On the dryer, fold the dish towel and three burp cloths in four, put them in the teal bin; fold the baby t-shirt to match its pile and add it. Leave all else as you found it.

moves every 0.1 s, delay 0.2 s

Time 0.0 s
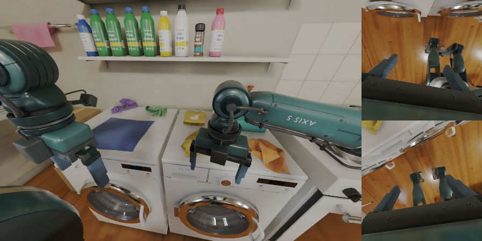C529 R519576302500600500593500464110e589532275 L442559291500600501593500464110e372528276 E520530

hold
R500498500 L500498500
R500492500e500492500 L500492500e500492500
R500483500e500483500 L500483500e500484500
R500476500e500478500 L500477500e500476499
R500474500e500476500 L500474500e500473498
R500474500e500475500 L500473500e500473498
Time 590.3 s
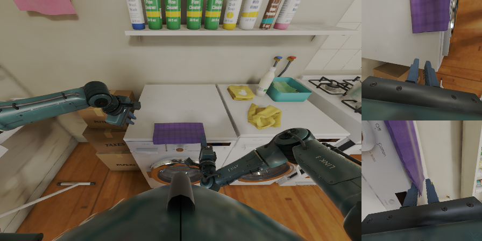C544 R524626341500504600500400504015e580574295 L441598348511590541476543413015e376544279 E500545

R500500501
hold
hold
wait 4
R499498500500500497500
R498496499500499495500e503501498
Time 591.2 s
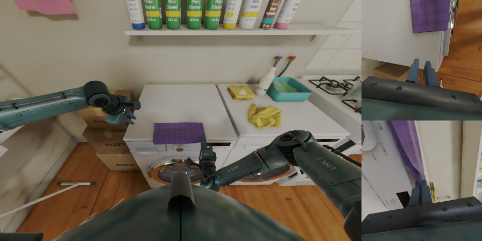C544 R524626341500503600500400503003e581575294 L441598348511590541476543413015e376544279 E500545

R498493499501499493500e505502497
R498493499501500492500e504502497
R497492500501500492500e504502497
R497491500501499491500e505502496
R497491499501499490500e506503495
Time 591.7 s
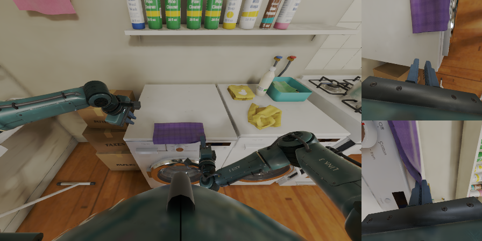C544 R523624340500503600489401503003e582575293 L441598348511590541476543413015e376544279 E500545

R496490499502499489500e506504495
R496489500502499488500e505504495
R496488500501499487500e505502496
R494488500501500487500e500499500
R493489500501500487500
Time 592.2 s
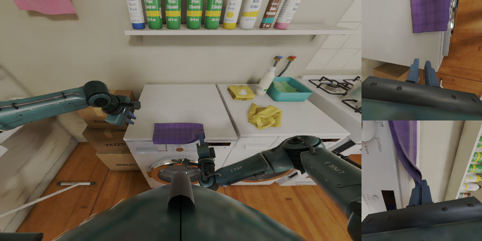C544 R521618340499501600470405500003e585577291 L441598348511590541476543413015e376544279 E500545

R491489500501499486500
R490489500500499485500
R490488501500500485500e495496505
R490487501500500484500e496499502
R489488500501499484500e495498504
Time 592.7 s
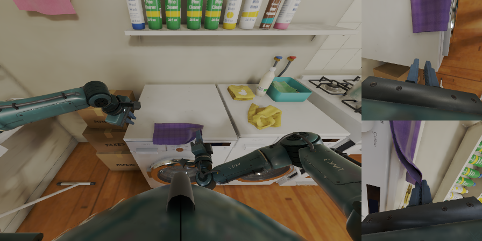C544 R517612340499500600447415499003e583575293 L441598348511590541476543413015e376544279 E500545

R487489501501499483500
R486490502501499483500
R485490502500500483500
R485491502500500483500
R484491502500499482500
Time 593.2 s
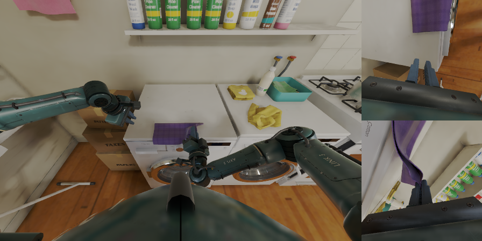C544 R510606341498500600424435498003e579573296 L441598348511590541476543413015e376544279 E500545

R484493502501499481500
R482494503501499482500e487501503
R482496503501500482500
R481497503500499481500
R481497503500499481500
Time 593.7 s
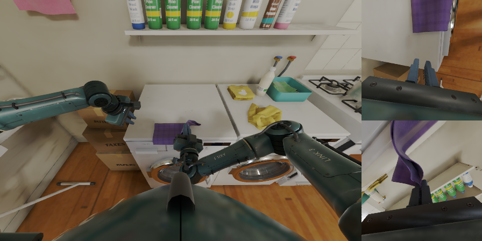C544 R502602343497500600407463497003e572570300 L441598348511590541476543413015e376544279 E500545

R481498503500499481500
R481500504501499481500
R481502505501499481500
R482503505501500482500
R482503505501500482500
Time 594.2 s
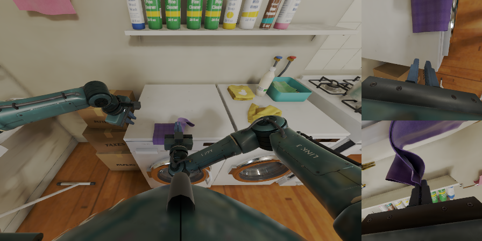C544 R492602345496500600400497496003e561568303 L441598348511590541476543413015e376544279 E500545

R483504504500499481500
R483505504500499481500
R484507503501499482500
R484509503501499482500e478496500
R485510503501500483500
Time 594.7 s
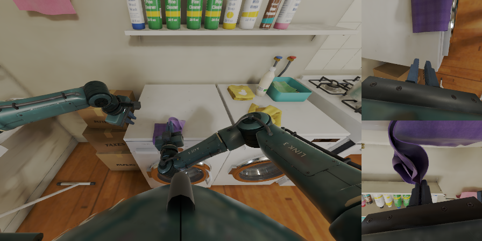C544 R482604347496500600405531496003e550566304 L441598348511590541476543413015e376544279 E500545

R485510503501500483500e483504496
R486510501500499483500e489510494
R487510500500499483500e492513493
R489511498501499484500e493514493
R489512497501499484500e493514492
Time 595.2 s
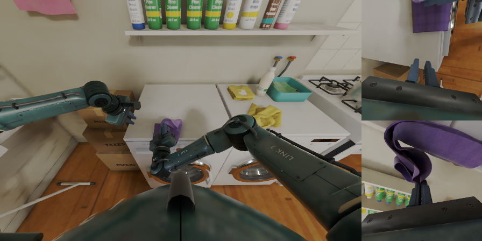C544 R474609348495500600420559496003e541567303 L441598348511590541476543413015e376544279 E500545

R490511497501499485500e493514492
R490510498501499485500e494514491
R491511498501499486500e495514491
R492510497500499486500e495512492
R494509495500499487500e497511493
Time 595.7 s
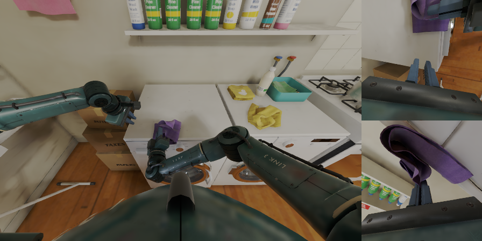C544 R469615347494500600440580496003e537575298 L441598348511590541476543413015e376544279 E500545

R495507495499499487500e497507495
R496507495499499488500
R497507496499500489500e497504497
R497507496499500489500e499508495
R497505496499499490500e499506496
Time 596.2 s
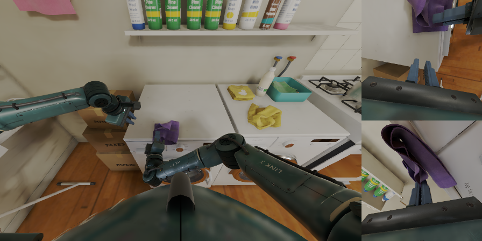C544 R466619345493502600460591495003e535579295 L441598348511590541476543413015e376544279 E500545

R497505496500499491500
R497505497500499492500
R497505497499500493500
R498503498499500494500
R499502498
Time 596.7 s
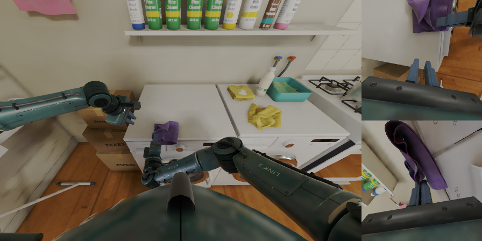C544 R464622343493505600476597494003e534581293 L441598348511590541476543413015e376544279 E500545

hold
hold
hold
hold
hold
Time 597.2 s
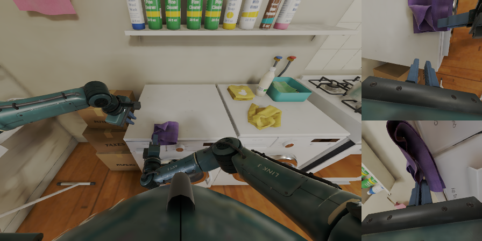C544 R464623342493505600479598493003e533581293 L441598348511590541476543413015e376544279 E500545

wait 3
L504501500500498500497
L509502500500495500495
L514503500499493500500
L516503501499492500500
L519503501500491500500
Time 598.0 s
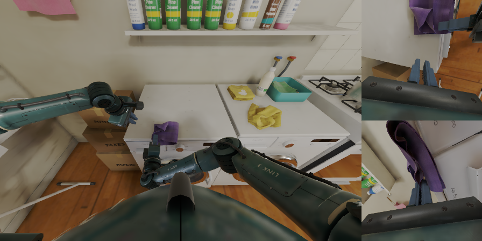C544 R464623342493505600479598493003e533581293 L443599348510590542479543412010e377544281 E500545

L521504501500489500497
L523505501500488500500
L525505501500488500495
L526506500499488500500
L527507500499488500500
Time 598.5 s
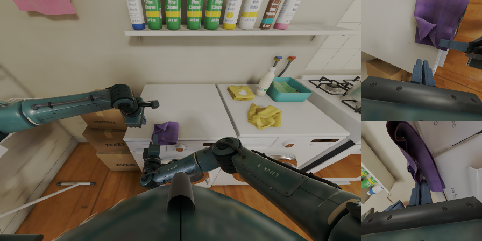C544 R464623342493505600479598493003e533581293 L454601348501591542497542409000e386546290 E500545

L527508500500488500500e530504520
L528510499500489500500
L528510499500491500500
L527511498500491500500
L525510499500491500500
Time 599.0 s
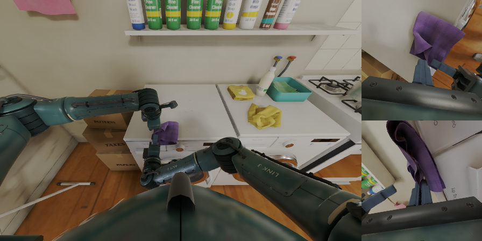C544 R464623342493505600479598493003e533581293 L469605348493591540517541410000e401549300 E500545

L523512499499492500500
L516516500500495500500
L510520501
L506520502
L504518502
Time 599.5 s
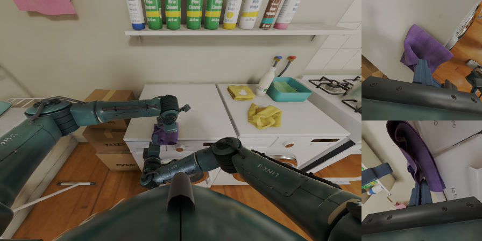C544 R464623342493505600479598493003e533581293 L480612347487591539528541413000e415554305 E500545

L503515501
L503512501
L502507501
hold
hold
